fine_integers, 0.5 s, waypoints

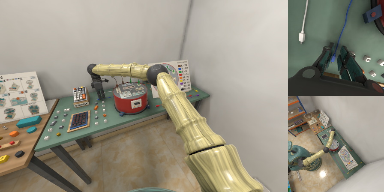R 898 108 31, -1 0 -100, -100 -9 1, 21. Base. Head -18 34. Camera 135 -27 495, 79 -26 -56, -31 -95 0
89805,10783,3102,23190,-21135,-50,2100,0,0,0,-3134,5931

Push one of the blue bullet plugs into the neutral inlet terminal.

89938,10744,1656,23299,-20974,-33,2098,9,-1,-1,-3130,5932
